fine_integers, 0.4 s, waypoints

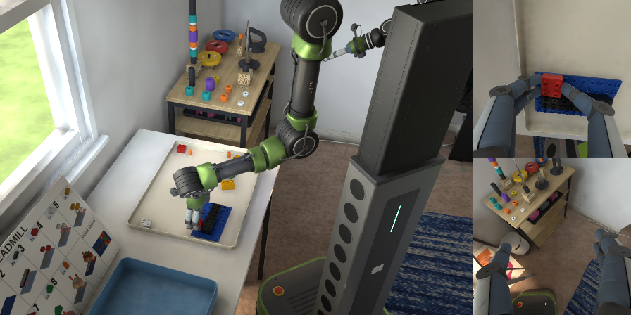R 512 -273 328, 72 1 -69, 1 -100 0, 126, tips 0 -75 146, 12 74 147, -12 74 147. L 165 497 43, -3 2 -100, 75 -66 -4, 25, tips 0 20 144, 12 -22 147, -12 -22 146. Base. Camera -812 876 1166, 69 -36 -63, -44 -90 4
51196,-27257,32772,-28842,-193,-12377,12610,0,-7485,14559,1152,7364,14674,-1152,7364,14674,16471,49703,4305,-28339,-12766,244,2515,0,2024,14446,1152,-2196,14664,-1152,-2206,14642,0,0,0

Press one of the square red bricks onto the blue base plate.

51229,-27269,32757,-28831,-186,-12382,12610,0,-7483,14560,1151,7361,14675,-1152,7361,14675,16205,49255,3692,-28068,-12642,334,1064,0,-514,13244,1151,91,13774,-1152,88,13742,-2,-6,-7
